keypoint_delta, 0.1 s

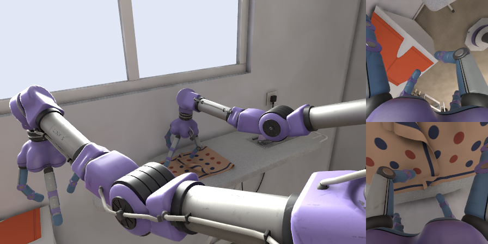R -31 573 1085, -14 98 12, -88 -18 44, 85, tips 0 -53 179, 146 0 158, 0 52 179, -146 0 157. L -393 448 626, -5 100 5, 88 3 47, 60, tips 0 40 179, 145 0 158, 0 -39 179, -145 0 158. Camera 1491, -2 36 93, 100 4 0

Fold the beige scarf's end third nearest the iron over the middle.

R510475492514497485508508497t500500500i500500500m500500500r501500500 L500500500504500502496500498t500500499i501500499m500499500r499500499
